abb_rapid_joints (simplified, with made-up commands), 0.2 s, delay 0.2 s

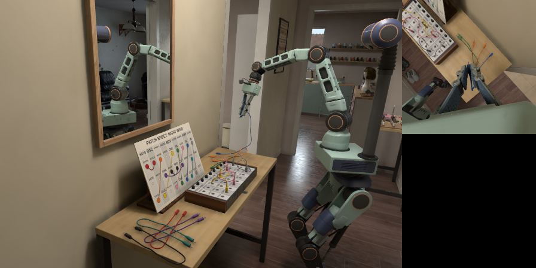R joints 37 20 4 91 21 64 98, 518 -213 1111, 29 23 -93, 64 -76 1, 11. Torso joints 360. Base. Camera 622 1502 1450, 8 -96 -28, -99 -9 3
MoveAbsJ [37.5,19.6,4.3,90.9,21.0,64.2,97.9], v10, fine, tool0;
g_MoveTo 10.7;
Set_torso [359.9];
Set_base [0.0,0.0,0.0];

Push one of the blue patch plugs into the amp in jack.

MoveAbsJ [31.0,18.3,5.4,74.6,10.6,84.6,98.2], v400, fine, tool0;
g_MoveTo 0.0;
Set_base [-0.1,0.2,0.0];
